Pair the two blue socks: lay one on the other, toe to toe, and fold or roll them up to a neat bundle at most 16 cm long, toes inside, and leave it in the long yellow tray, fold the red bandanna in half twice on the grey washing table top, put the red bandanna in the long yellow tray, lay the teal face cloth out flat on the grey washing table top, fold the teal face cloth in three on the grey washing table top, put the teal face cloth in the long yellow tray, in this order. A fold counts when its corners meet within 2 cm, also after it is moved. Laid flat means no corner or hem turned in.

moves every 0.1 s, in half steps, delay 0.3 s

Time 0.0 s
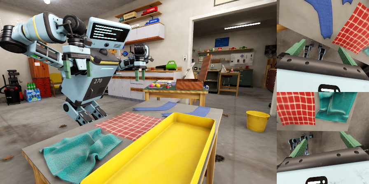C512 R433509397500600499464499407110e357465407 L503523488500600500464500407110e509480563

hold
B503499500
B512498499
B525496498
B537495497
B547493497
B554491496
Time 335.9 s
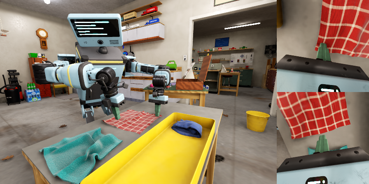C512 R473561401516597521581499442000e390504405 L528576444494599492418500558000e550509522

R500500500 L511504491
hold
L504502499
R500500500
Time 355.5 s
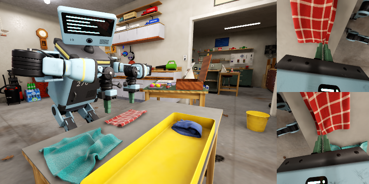C512 R456561422500600500581500442006e399495371 L486562473500600501419499558006e515505544

R511514493503500505503 L507514493503500505503
R520526489507500507503 L516526490505500509503
R526534485509500511492 L520534487507500511494
R526538485509500511500 L520538487509500511500
R522538487507500509500 L516538490509500509500
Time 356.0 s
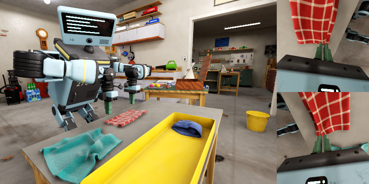C512 R458563421497600502581503442008e400496372 L487564472497600502419496558008e515506543

R509534493505500507500 L506534497505500507500
R500526500e504508503 L497526504
R491518507 L493518509
R484508510 L488510512
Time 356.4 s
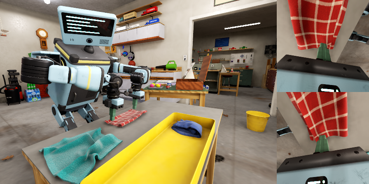C512 R463571418489599508581514442000e404501374 L491572469489599508419486558000e514511540

R480504511 L488504514
R478502511 L486502516
R478502513 L486500516e503494510
R480500513 L486500516
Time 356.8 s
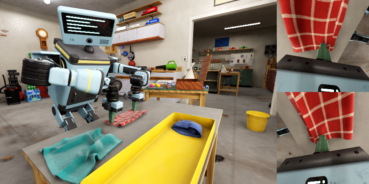C512 R460574419489599508581514442000e404503374 L489575471489599508419486558000e514513541

R480500511 L488500514
R482500510 L488502514
R487500508 L490500511
R491500505 L493500505
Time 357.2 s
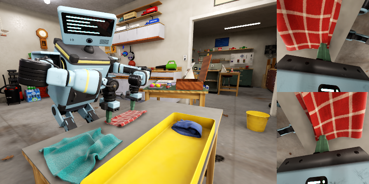C512 R456574422489599508581514442000e402503373 L486575475489599508419486558000e514513543

R495500503 L497500504
hold
hold
hold
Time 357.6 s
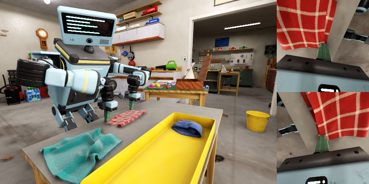C512 R453574424489599508581514443000e401503372 L484575477489599508419486558000e514513545

R502494498 L500494498
R505486497496500497500 L505486497498500498500
R518476488495500493500 L520476489495500493500
R533472478493500489500 L535472479493500489500
R551474465491500489500e510476503 L553472467491500489500
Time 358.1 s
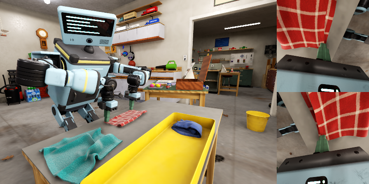C512 R453574424489599508581514442000e401503372 L484575477489599508419486558000e514513545

R563478456491500489500e519478509 L566476459491500489500
R565488457493500491500e521490511 L569490457493500491500
R562500458e524502514 L564500459
R556510463498500498500e528508516 L558510464498500498500
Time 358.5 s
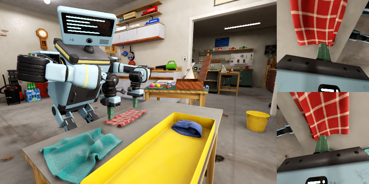C512 R462568418496600503581504442000e402499373 L494569471496600503419495558000e515509544

R549516468e526510516 L549516468
R536516477 L535516479
R520518487 L522516487
R506516497 L506516497
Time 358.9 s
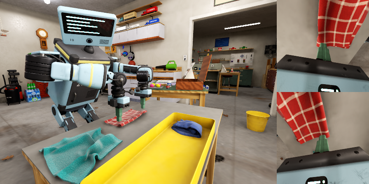C512 R475568409499600500581501442000e407499376 L507570463499600501419499558000e514508540

R497516504 L497516504
R495516505 L495516507
R495514505 L495514507
R495510505 L495510505
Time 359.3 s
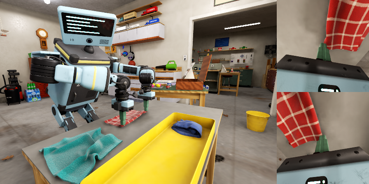C512 R479572407500600500581500442000e410501378 L511573461500600501419499558000e514510537

R497506504 L498506502
R498504502 L500504502
L500502500
hold
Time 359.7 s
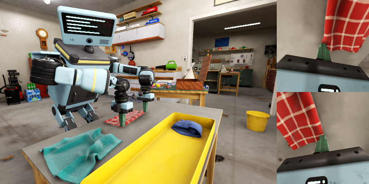C512 R478575408500600500581500442000e409502378 L510576462500600500419500558000e514511538

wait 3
R500502500 L500502500
R500504500
hold
L500502500
L500504500
hold
hold
L502502500
R500504500500502500500 L506502497500502500500
R500504500500506500500 L513504494500506500500
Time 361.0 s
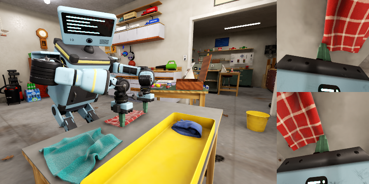C512 R478575409500600500581500442000e409503378 L510576462500600500419500558000e514512538

R500504498500510500500 L518504490500510500500
R500504498500512500500 L524502487500512500500
R500504498500514500500 L531502484500514500500
R500502498500516500500 L533502480500516500500
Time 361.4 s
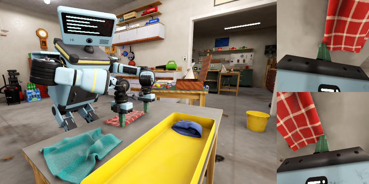C512 R478575409500600500580500440000e409503378 L511576462500600500420500560000e513512538

R501504496500518500500 L534502476500518500500
R501504496500518500500 L534502472498518498500
R499504496500518500500 L533502468498518498500
R499502496500518500500 L528502470500518500500
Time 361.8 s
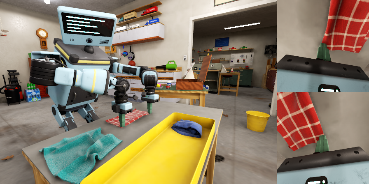C512 R478575408500600500573500431000e409503377 L518576458499600501428499569000e513511534

R500504498500516502500 L524502473500516500500
R500504498500514502500 L519502478500512498500
R500504498500510500500 L517502482500510498500
R500502498500506500500 L512502488
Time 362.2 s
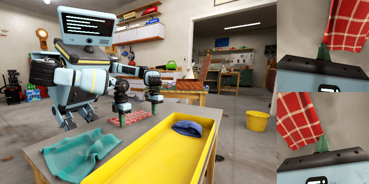C512 R477575407500600500563500422000e409504377 L524576452499600501437499578000e511511527

R500504500500504500500 L505502493498504500500
R500504500 L505504497
hold
hold
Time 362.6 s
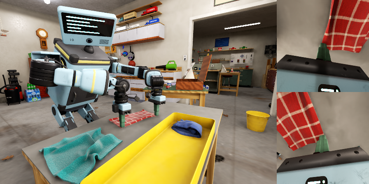C512 R478575407500600500558501418000e409504377 L527576448500600501442499582000e509511522

hold
R500498500 L500498500
R500490500500500500510 L500490500500498500510
R500478502500494500507 L494478499500494500507
R497468508500486500512 L484468496500486500514
R496464514500472500500 L471464492500472500500
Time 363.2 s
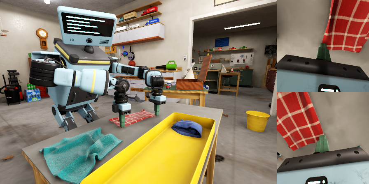C512 R478575407500600500557500418000e409504377 L527576448500600500443500582000e509511522

R495462520500458500524 L457462488500458500524
R495462523500450500500 L448460485500450500500
R494464525500450500505e504476503 L447464487502450500505e497482490
R493474519500460500500e506480503 L459474490502460500500
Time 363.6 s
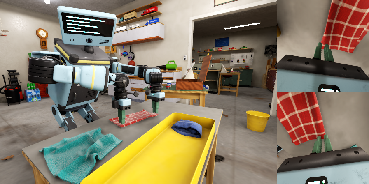C512 R477569409500600500566500425015e408501377 L524570447500600500434500575016e510509522

R496484512500474500500 L473482492500474500500
R497494506500488500500 L484492496500486502500
R500496502500496500500
L500502500
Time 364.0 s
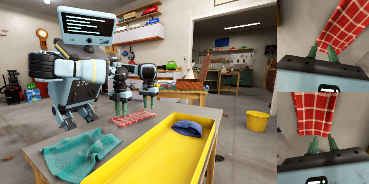C512 R476561414500600500588500452033e409497377 L514562444501600501412500548033e509506521

hold
hold
hold
B500499502
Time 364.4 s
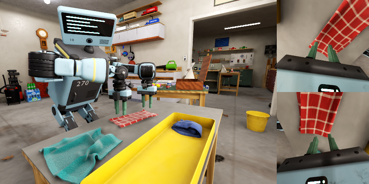C512 R475560414500600500590500457033e409496377 L512561444500600500409500543033e509505520

B500495507
B501489514
B502483522
R500502498 B502478528
B503474534
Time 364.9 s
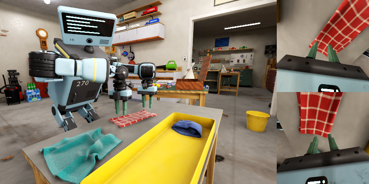C512 R476560415500600500591500458033e410496377 L512562444500600500409500542033e509506521

B503471540
B503468544
B504465546
B504464547
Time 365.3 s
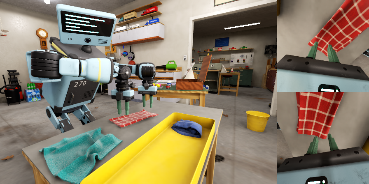C512 R479560415500600500594500465033e417496371 L513562447500600500406500534033e504506523

B504464547
B504465546
B504467544
B504470541
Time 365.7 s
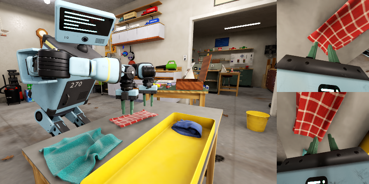C512 R485560416500600500598500478033e429496364 L514562452500600500402500521033e494506526

B503474536
B502478530
B501482524
B501487517
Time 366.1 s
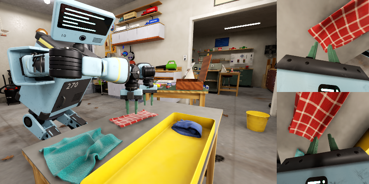C512 R491560417500600500600500492033e442496359 L514562458500600500400500508033e485506528

B501493509
hold
B500500501
B500499502
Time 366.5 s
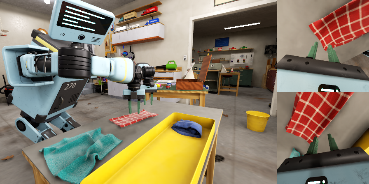C512 R494560418500600500600500499033e449496357 L514562460500600500400500500033e479506529

B500497503
B500496505
B500495506
B501495507
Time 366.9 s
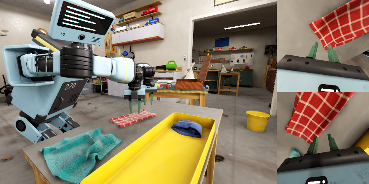C512 R494560419500600500600500500033e450496357 L514562461500600500400500499033e479506529

B501494508
B500493509
B500492510
B501492511
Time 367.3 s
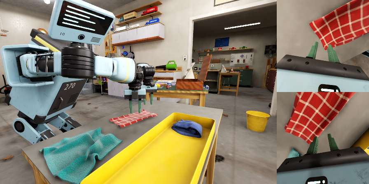C512 R495560419500600500600500502033e452496356 L514562462500600500400500498033e478506529

B501491512
B501491512
B501490513
B501490513
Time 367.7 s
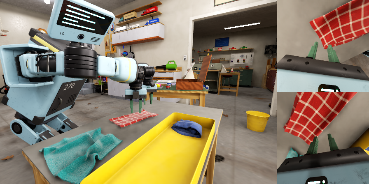C512 R496560420500600500600500505033e455496355 L514561463500600500400500495033e476506529

B501490514
B501490514
B501489514
B500489514
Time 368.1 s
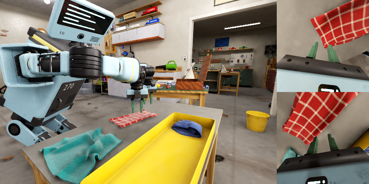C512 R497560421500600500600500509033e459496355 L514562464500600500400500491033e473506529

B500489514
B501489514
B501490514
B501490514
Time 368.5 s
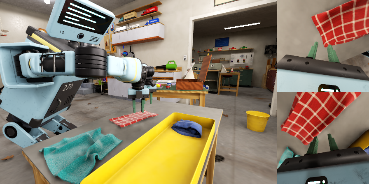C512 R499561422500600500599500513033e464496354 L514562466499600500401500487033e470506529

B501490513
B501491512
B501492511
B501492511
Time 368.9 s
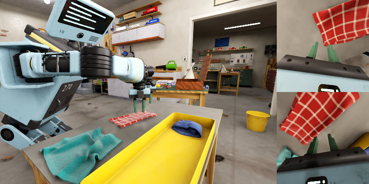C512 R501561423500600500599500517033e468496354 L513562468499600500402500482033e467506529

B500492510
B500493509
B500494508
B501495507
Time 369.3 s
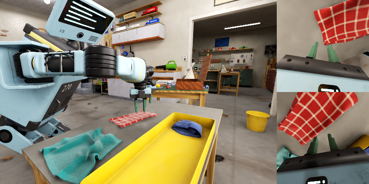C512 R502560424500600500598500520033e472496354 L513562469499600500402500479033e464506528

B501496506
B500496505
B500497504
hold
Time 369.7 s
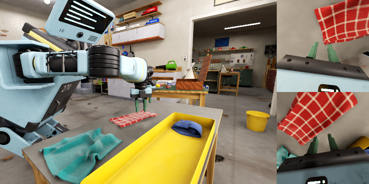C512 R502560424500600500597500523033e474496353 L512562470500600500403500476033e462506528

hold
hold
hold
hold
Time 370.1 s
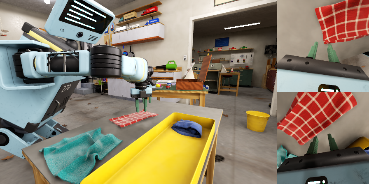C512 R503560425500600500597500524033e475496354 L512562470500600500403500475033e462506528

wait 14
R507502507500496500500 L498502500498496500500
R516504518502490502500 L498504500498490500500
R528508532503482505500 L496508499496482499500
R539512542505476505500 L494512497494476499500
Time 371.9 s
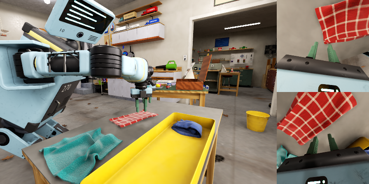C512 R503560425500600500597500524033e475496354 L512562470499600500403500475033e462506528

R546512549505472505500 L492514497492474499500
R547512553505470505500 L492514499492472499500
R547514553505470505500 L492514499492470499500
R549514551505470505500 L492512497492470499500
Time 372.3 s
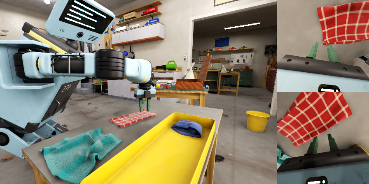C512 R509562431497600502593502536033e477499361 L511563470500600497407499464033e461507530

R546512549505472505500 L492512497492472499500
R542512546506474503500 L494512497492474499500
R531508535504482501500 L496510499494482499500
R519504521502488500500 L498506500498488500500
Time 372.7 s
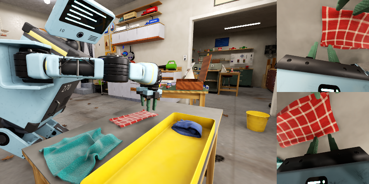C512 R519565442492600504583505556033e479503378 L510566470502600492417497444033e459511533

R511502510 L498502498
R505502505500498500500 L498500498500498500500
hold
hold
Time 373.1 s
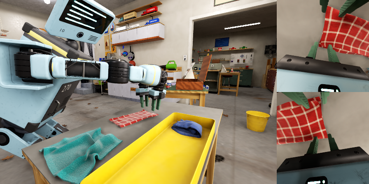C512 R525567450488599506574505568033e477505393 L509568469505599488426496433033e458513535

hold
hold
R500512498 L502514498
R499526496500504500500 L504528499e501506496
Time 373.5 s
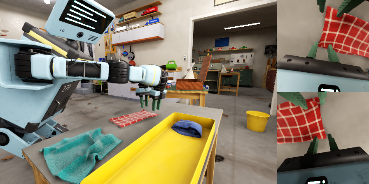C512 R526567451488599506573505568033e477505395 L509568469505599488427496432033e458513535

R499530496 L504530499
R498524498500504500500 L504522499
R498518500 L502518498
R500514500 L500514500
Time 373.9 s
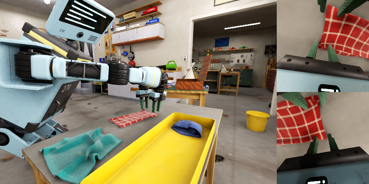C512 R526571450488599506574505567033e477506394 L509572469505599488427496432033e458514535

L500508500
hold
hold
hold
